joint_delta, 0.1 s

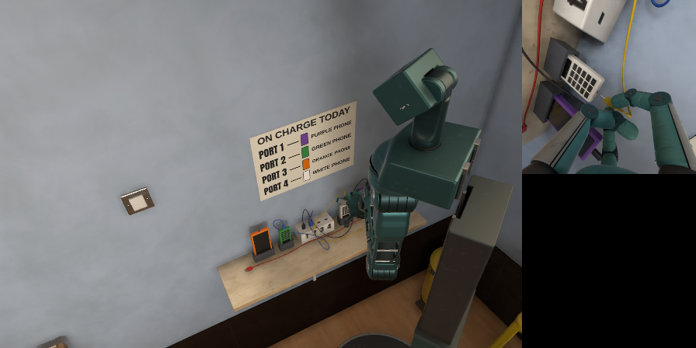R joints 60 -3 114 10 -92 -27, 362 -325 137, 75 -45 -48, 41 -25 88, 21, tips 0 30 107, 11 6 137, -12 7 137. Torso joints 817. Base. Camera -116 713 1285, 51 -57 -65, -81 -58 -12

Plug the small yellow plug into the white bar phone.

R500499494500507499485t500500500i489494492m511494492
